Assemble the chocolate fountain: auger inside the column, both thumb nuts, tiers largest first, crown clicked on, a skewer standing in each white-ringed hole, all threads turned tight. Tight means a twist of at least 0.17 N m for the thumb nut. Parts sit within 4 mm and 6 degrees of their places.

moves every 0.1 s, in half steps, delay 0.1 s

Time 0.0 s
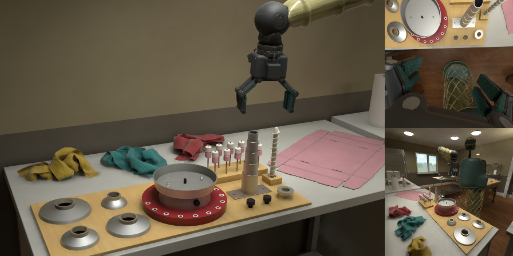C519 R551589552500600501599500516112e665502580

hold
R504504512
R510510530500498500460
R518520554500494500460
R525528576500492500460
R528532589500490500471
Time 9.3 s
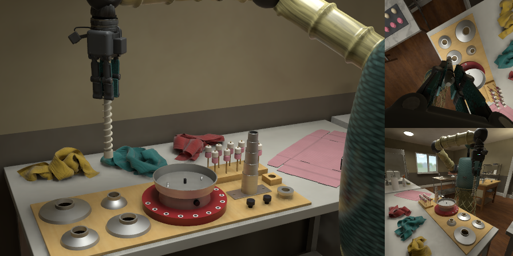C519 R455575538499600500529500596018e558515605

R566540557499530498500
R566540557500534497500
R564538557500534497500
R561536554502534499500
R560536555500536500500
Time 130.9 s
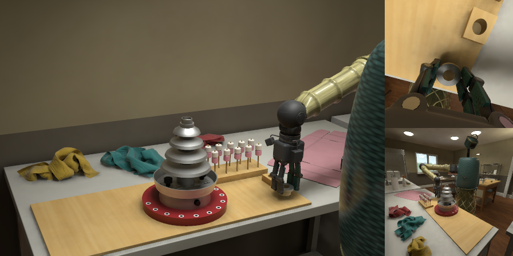C519 R577660599500600500588500548048e676563654

R433426485
R429426483
R429426483
R429426483
R429426483
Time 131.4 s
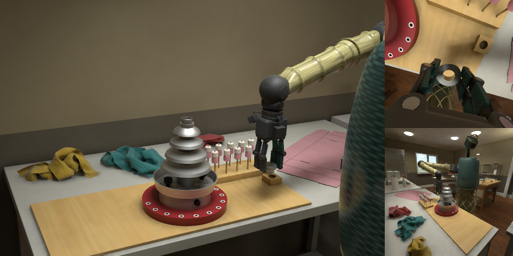C519 R559639595501600500588500548048e657551656

R428426485e432458497
R429426483
R429428483
R429426483
R429426483
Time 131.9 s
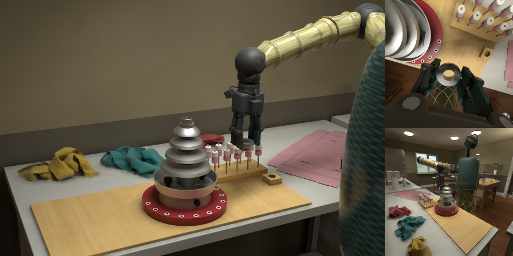C519 R540619590501600500588500548048e638538653

R429428483
R427430483e437466483
R424430483
R424436483
R423448481
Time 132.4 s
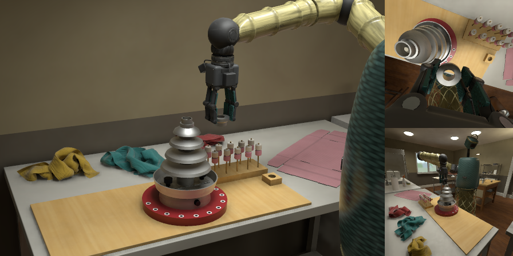C519 R520599585501600500588500548048e620528647

R420460481
R427480483
R442498486
R464510492500500503500
R485514497
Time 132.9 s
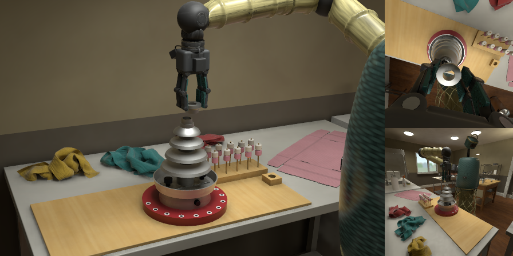C519 R501592581501600500588499548048e604524641

R496510498
hold
hold
hold
hold
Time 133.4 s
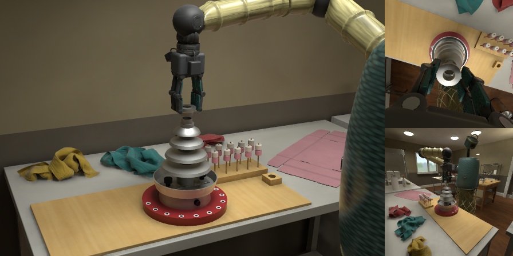C519 R500594580500600499588500548048e604524641

hold
R502500499
R503500500
hold
hold
hold
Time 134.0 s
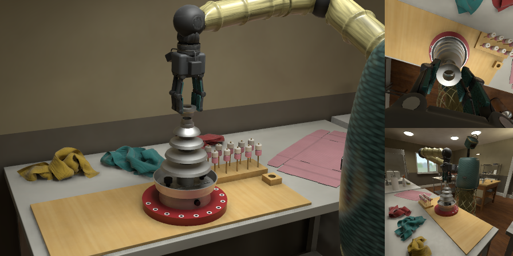C519 R501594581500600499588500548048e604525641

hold
R500506497
R499512498503500500500
R499514498
R499514498
R500516497
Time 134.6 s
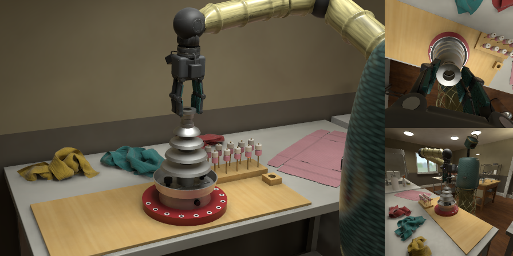C519 R500597580500600501588500548048e603525641

R502514499
hold
hold
R499502498500500500512
hold
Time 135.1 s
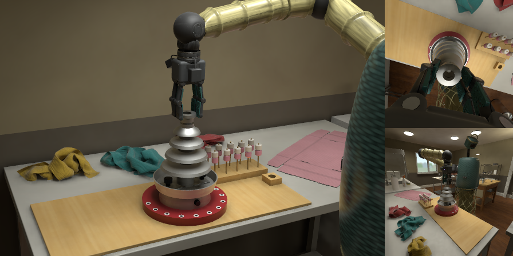C519 R500599580500600501588500548048e603526642

R500502500
hold
R502492499
R499480498
R499474498
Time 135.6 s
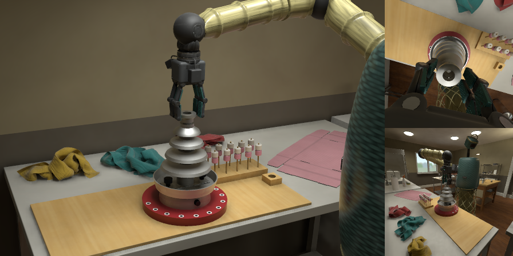C519 R501598580500600500588500548060e604525641

R499478498
R500486497
hold
R500500500
R500500500500500500468
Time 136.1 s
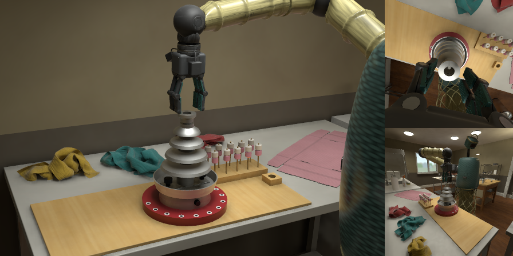C519 R500594580500600500588500548060e604524641

hold
hold
hold
R499502498
R499510498
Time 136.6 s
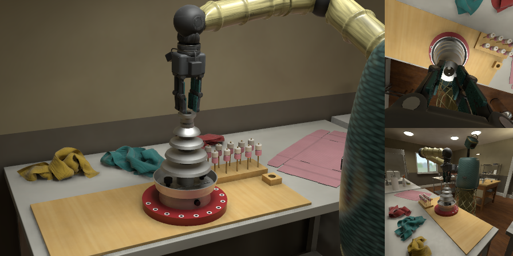C519 R500594580499600500588500548028e604524641

R500516500
R500520500
R500522500
R500530500
R500536500
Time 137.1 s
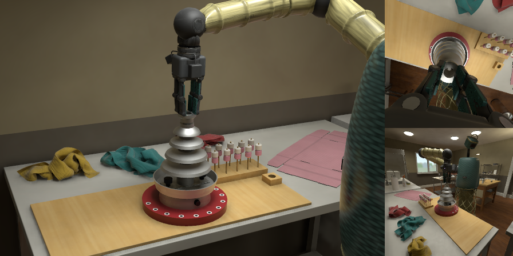C519 R500596580499600501588501548028e604525641

hold
R500536500
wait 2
R500516500
R500496503499502498500
R499480521500510500500e515500506
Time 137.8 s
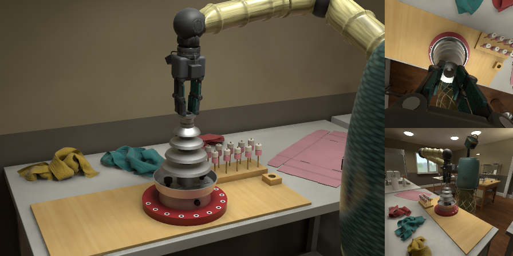C519 R500596581500600500588500547028e604525641

R499472541501520502500
R504484548500530500500
R505502546500534500500
R507512542500536500500
R511516537502536499500
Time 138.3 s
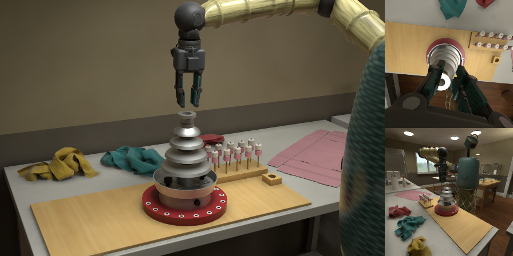C519 R501594593500600500598500522028e610525643

R514518532502536499500
R515520529500536500500
R516524528500536500500
R516528528500536500500
R519532525500536500500
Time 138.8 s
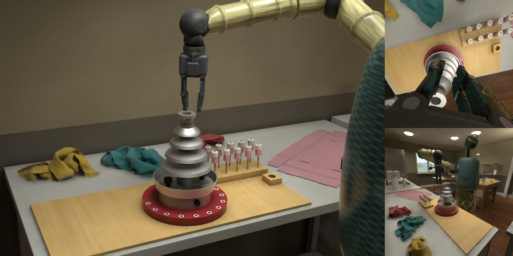C519 R505600601500600500599500487028e616526646

R520534523502534499500
R521536521502534499500
R521538521500536500500
R521540521500536500500
R524542522500536500500
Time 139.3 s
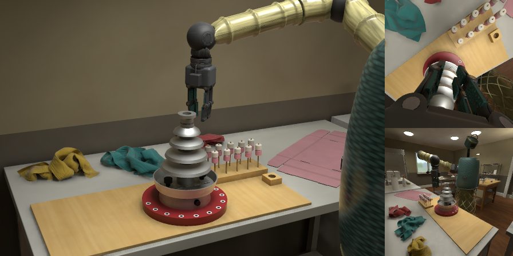C519 R511610608500600500589500454028e621529648

R524542522500536500500
R524542522500534500500
R525544523503534500500e527522512
R528548527502536499500
R528548527500534500500
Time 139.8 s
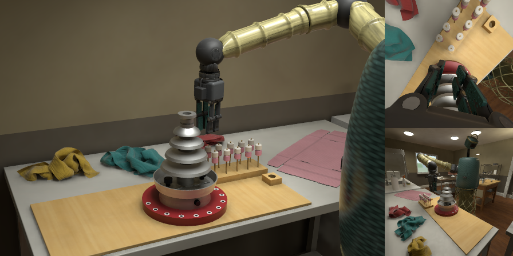C519 R518623615501600501568500427028e628535651

R528550527500532500500
R525546526500528500500
R521540524500522500500
R515530519500514500500
R510520513500508500500
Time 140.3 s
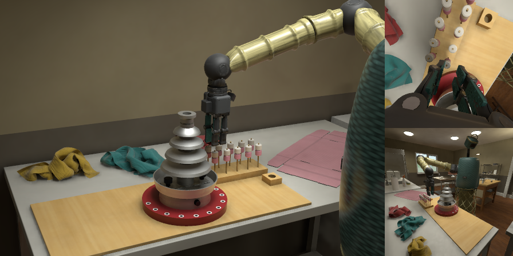C519 R524634622500600500549500413028e634540653

R505510506
hold
hold
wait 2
R499500498500502500500
hold
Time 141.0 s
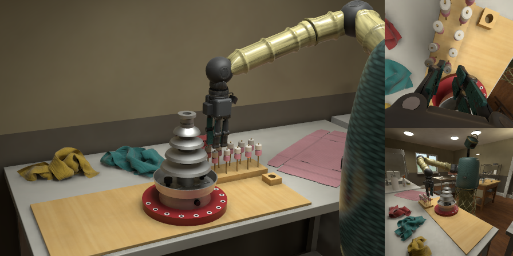C519 R524636623500600500547500412028e634540653

hold
R496512498
R493524498501500502500
R494532499
R497532500
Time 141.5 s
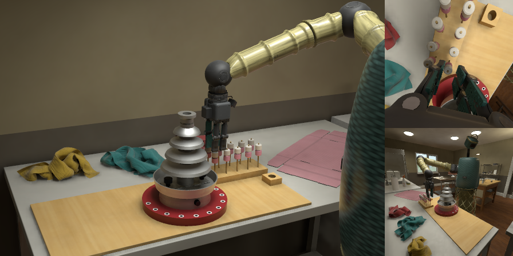C519 R523640623500600500547500412028e632542654

R499524498
R499516498
hold
hold
R499498498500500500488
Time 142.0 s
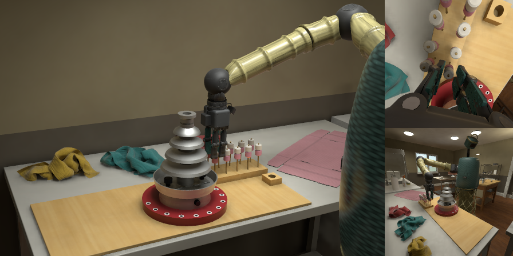C519 R523645623500600500547500412028e631543654

hold
hold
hold
R502500499
R506500498500500500495
R508494497
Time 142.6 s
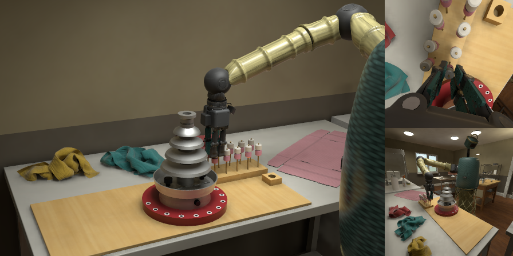C519 R523644623500600500547500412019e631543654

R505472496
R499448498
R492444496502502499500
R478452491502508499500
R455460484500518500500e463482491
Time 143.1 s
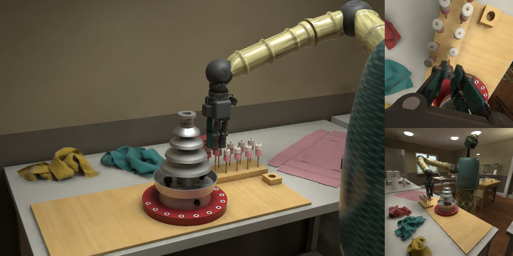C519 R523634623500600501546501411018e632538653

R437464477500530500500e442480486
R435466474500536500500e437476483
R442468474500536500500e444478482
R452470474500536500500e452482484
R456472476501536502500
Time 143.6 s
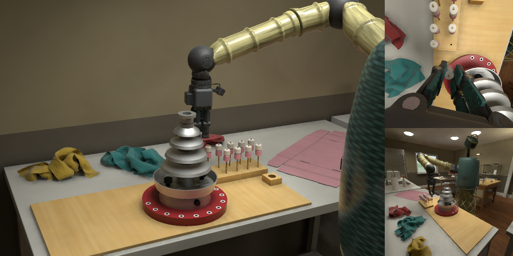C519 R508625616500600500518500402018e617533648

R458476474501536502500
R459476473500536500500
R462476474500536500500
R465478474501536502500
R468480471500536503500
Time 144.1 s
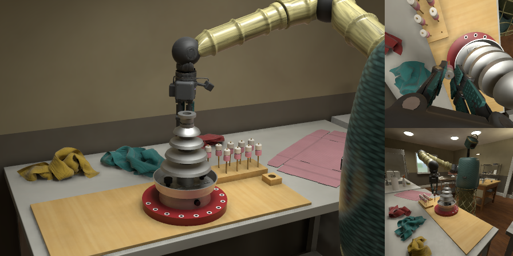C519 R497618609500600501483501402018e606527643

R470480470498536501500
R470478470500536500500
R471480469500538500500
R473482468500536500500
R475482467500536500500
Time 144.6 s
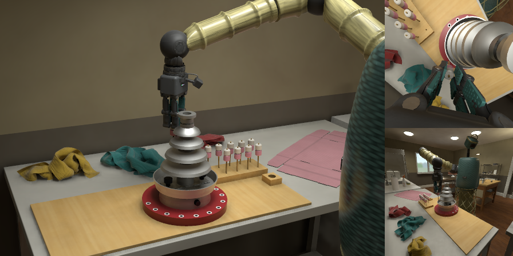C519 R488613601500600500449500414018e597521637

R475484464500536500500
R475488464500536500500
R475492461501536502500
R476496458501536502500
R479502456500536500500
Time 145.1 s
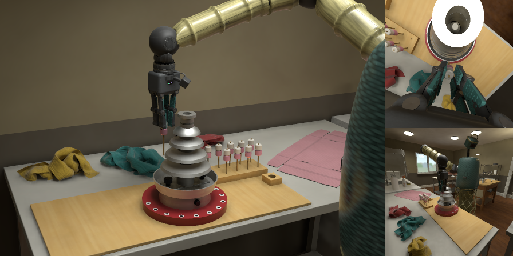C519 R482610591499600501423500436018e588515630

R478508451500536500500
R477518447500536500500
R478528441498536501500
R478548439498532501500
R485566444500526500500
